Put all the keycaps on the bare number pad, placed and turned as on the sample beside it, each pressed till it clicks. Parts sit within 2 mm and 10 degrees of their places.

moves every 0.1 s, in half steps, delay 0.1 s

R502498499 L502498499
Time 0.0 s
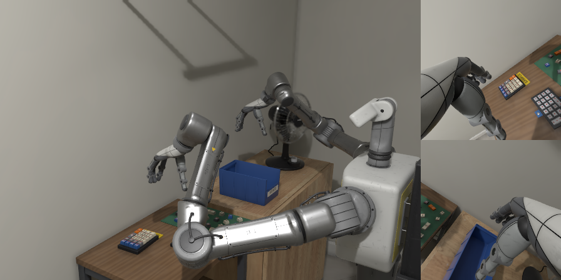C518 R544632699500600500418500557103t509490633i525612635m507613635r489613631e629637710 L470643585500600500582500443104t509510633i525388635m506387635r489387631e492656509

Li499500500m500502500
Li497500500m499521498r499511501
Li494500500m499547484r499545493
Li493500500m500559458r500564468
Lm501543453r501555443
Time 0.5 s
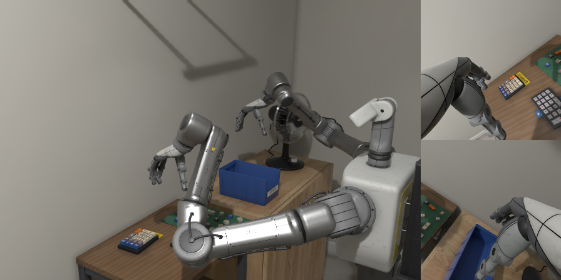C518 R544632699500600500418500557103t509490633i525612635m507613635r489613631e629637710 L470643585500600500582500443089t509510633i521388635m506422627r488416630e492656509

Li497500500m501519466r502526449
hold
Lm500501493r500500492
Lt500498501i499503501m500500495r500500497
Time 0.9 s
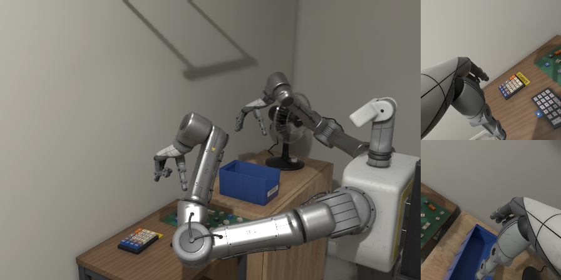C518 R544632699500600500418500557103t509490633i525612635m507613635r489613631e629637710 L470643585500600500582500443073t509510633i516388634m506453585r489456573e492656509

Lt501494501i500507501
L503496498t501491501i500510501e499490491
L503494498t501490500i500510500e499488491
Li500510500e499494496
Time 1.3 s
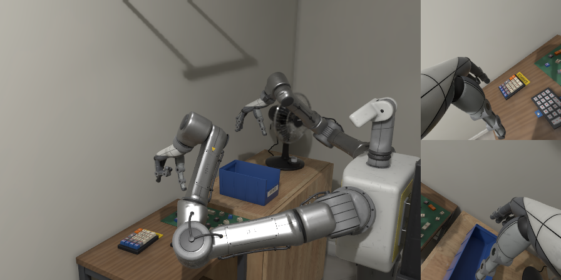C518 R544632699500600500418500557103t509490633i525612635m507613635r489613631e629637710 L470642585500600500582500443063t510504634i516397636m506453581r489456571e491655508

Li500510500
Lt500498498i500511500
Lt501495500i500511500
L502498499t501491500i500511500
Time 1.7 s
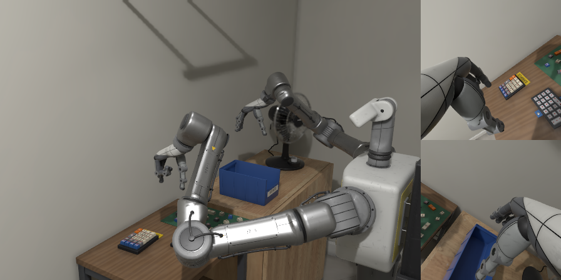C518 R544632699500600500418500558103t509490633i525612635m507613635r489613631e629637710 L470642585500600500582500443050t511497634i516410635m506453581r489456571e491654508

Lt502489500i500511500
L503496498t502489500i500511500
Lt502489500i500512500
Lt502491501i500506500
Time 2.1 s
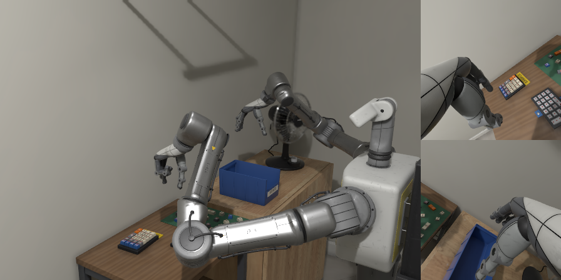C518 R544632699500600500418500557103t509490633i525612635m507613635r489613631e629637710 L471642585500600500582500443031t513485634i516423636m506453580r489456571e491654508

Lt501492501i500505500
Lt502492500
Lt502490500
Lt501492498i501509498m500500499r500500499
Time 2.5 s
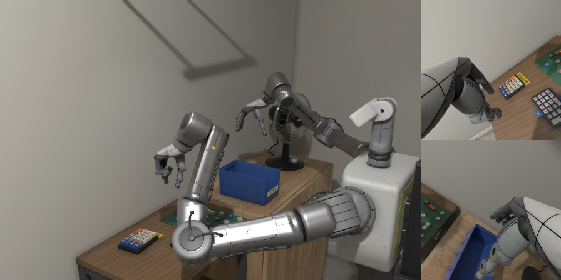C518 R544632699500600500418500557103t509490633i525612635m507613635r489613631e629637710 L471642585500600500582500443017t514475634i517429636m506453580r489456571e491653508

R503494498 L502494499t500500499i500501500m501500500r501500500
R503486498e497490499 L502486499t500499500e499488503
R502476499e497480499 L503476498t500496500i500503499m500500499e501478502
R502468499e497470499 L503468498t501484496i502515495m500500497r500500497e501470502
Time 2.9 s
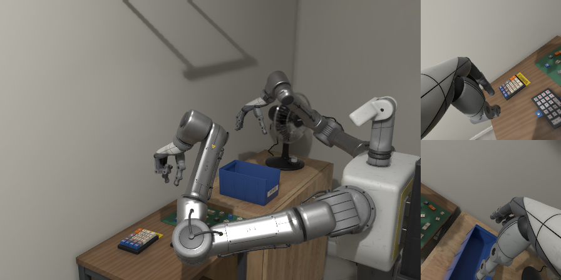C518 R544630699500600500418500558103t509490633i525612635m507613635r489613631e629636710 L470640585500600500582500443012t515471634i517431636m507453580r490456571e491652508

R503460498e499464498 L503460498t500501500i499498500m499500500r499500500e501464502
R503452498e497456499 L502452499t500503501e499456503
R502444499e494450499 L502444499e498448504
R502448499e494456499 L502448499r500500501e499454506
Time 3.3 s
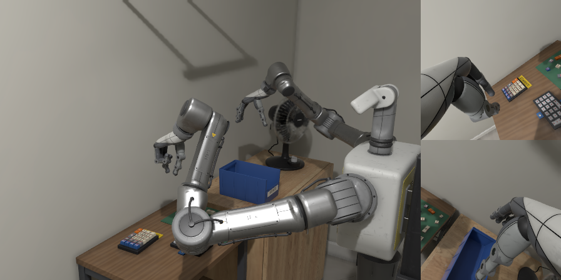C518 R544621699500600500418500557103t509490633i525612635m507613635r489613631e629628710 L471631585500600500582500443009t516467634i517432635m506453580r489456571e491644508

R502452499e494458499 L502452499e499456506
R502456499e497460499 L503456501i500499500e499458503
R502460499e497462499 L503460498e501462502
R503454498e497458499 L503454498e499460503
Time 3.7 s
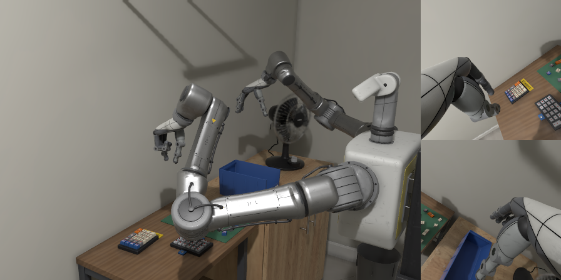C518 R544611699500600500418500558103t509490633i525612635m507613635r489613631e629618710 L471621585500600500582500443010t515468634i516431635m506453580r489456571e491634508

R503458498e497462499 L502458499e499462503
R503462498e497466499 L502462499e499464503
R502466499e497470499 L502468499e501468502
R502462499e497464499 L502462499e501464502
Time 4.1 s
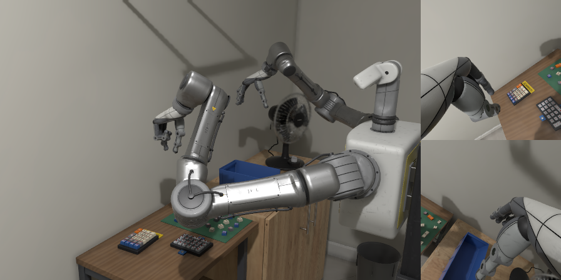C518 R544602699500600500418500558103t509490633i525612635m507613635r489613631e629609710 L470612585500600500582500443010t515468634i517431635m506453580r489456571e491625508

R502452499e497456499 L503452498e499456503
R503458498e497460499 L503456498e499460503
R503460498e497464499 L503458498e499462503
R502460499e496464498 L502460499e499464503
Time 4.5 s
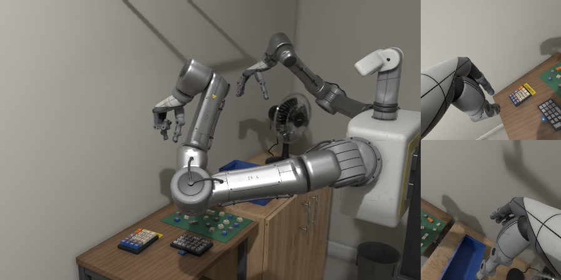C518 R544594699500600500418500557103t509490633i525612635m507613635r489613631e629600710 L471603585500600500582500443010t515468634i517431635m506453580r489456571e491616508

R502464499e497468499 L502464499e499468503
R502470499e497472499 L502470499e501472502
R503462498e497466499 L503464498e501466502
R503454498e497460499 L504456499e499458503
